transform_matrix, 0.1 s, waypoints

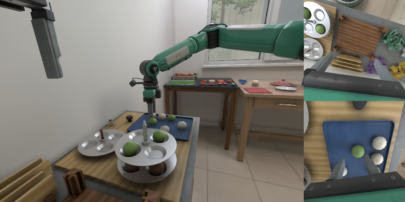R 628 -296 902, -1 0 -100, 7 -100 0, 52. L 639 204 1152, 0 0 -100, 0 100 0, 110. Base. Camera 449 302 1164, 27 -91 -31, -96 -27 -5
right matrix: 0.998 0.068 -0.009 0.628 0.068 -0.998 0.004 -0.296 -0.009 -0.005 -1.000 0.902; gripper: 0.052
left matrix: -1.000 -0.001 -0.002 0.639 -0.001 1.000 0.001 0.204 0.002 0.001 -1.000 1.152; gripper: 0.110
base: 0.000 0.000 0.000

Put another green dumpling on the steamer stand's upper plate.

right matrix: 0.998 0.070 -0.003 0.633 0.070 -0.998 0.003 -0.308 -0.002 -0.003 -1.000 0.896
left matrix: -1.000 -0.001 -0.001 0.639 -0.001 1.000 0.001 0.205 0.001 0.001 -1.000 1.152
